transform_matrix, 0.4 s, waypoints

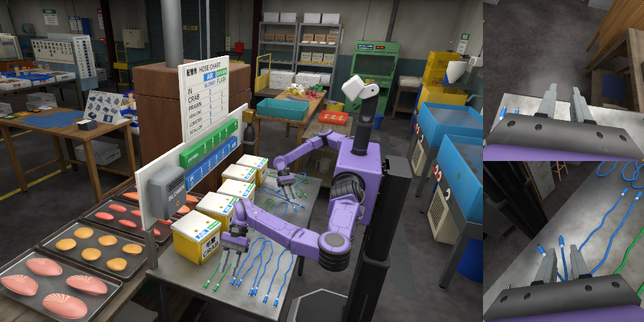R 339 -145 58, -50 56 -66, 74 67 0, 28. L 405 570 159, 0 64 -77, 100 0 0, 28. Base. Camera 103 1255 929, 32 -84 -43, -93 -37 3
right matrix: -0.443 0.743 -0.502 0.339 0.490 0.669 0.559 -0.145 0.751 0.002 -0.660 0.058; gripper: 0.028
left matrix: 0.002 1.000 0.004 0.405 0.768 -0.004 0.640 0.570 0.640 0.002 -0.768 0.159; gripper: 0.028
base: 0.000 0.000 0.000

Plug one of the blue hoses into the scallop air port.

right matrix: -0.498 0.736 -0.457 0.304 0.538 0.676 0.503 -0.113 0.680 0.005 -0.733 0.041
